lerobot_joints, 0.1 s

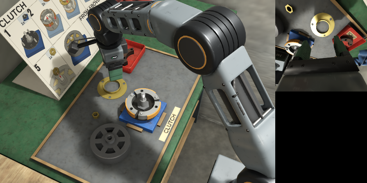R joints 22 37 81 0 62 -67, 553 -200 117, 0 0 -100, 70 -71 0, 69. Torso joints 470. Base. Camera 180 355 822, 29 -56 -78, -90 -44 -2
{"j1.pos": 22.1, "j2.pos": 37.2, "j3.pos": 80.9, "j4.pos": -0.2, "j5.pos": 61.9, "j6.pos": -66.6, "grip.pos": 74, "t1.pos": 470.1, "forward.pos": 0.0, "left.pos": 0.0, "turn_left.pos": 0.0}

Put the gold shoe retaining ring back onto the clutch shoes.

{"j1.pos": 21.8, "j2.pos": 41.4, "j3.pos": 80.2, "j4.pos": -0.3, "j5.pos": 57.8, "j6.pos": -69.9, "grip.pos": 74, "t1.pos": 470.2, "forward.pos": 0.0, "left.pos": 0.0, "turn_left.pos": 0.0}
